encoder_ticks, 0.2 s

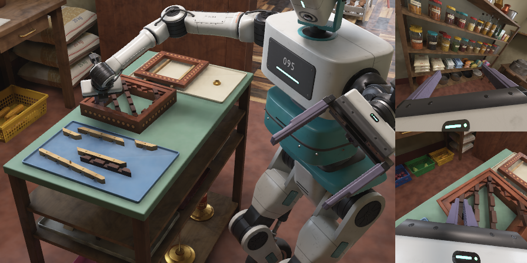R joints 84 52 -105 69 -124 92 123, 501 -582 51, -11 -67 -73, -99 17 0, 13. L joints 15 64 46 138 66 -93 -124, 424 425 440, 95 8 -29, 20 -88 44, 128. Torso joints 305. Base. Camera 885 931 967, -38 -73 -57, -89 45 1
3004,2639,849,2835,643,3094,3450,13,2220,2774,2573,3622,2804,991,634,128,305,0,0,2048

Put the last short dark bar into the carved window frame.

3004,2640,849,2836,643,3094,3450,23,2220,2774,2573,3622,2804,991,634,128,305,0,0,2048
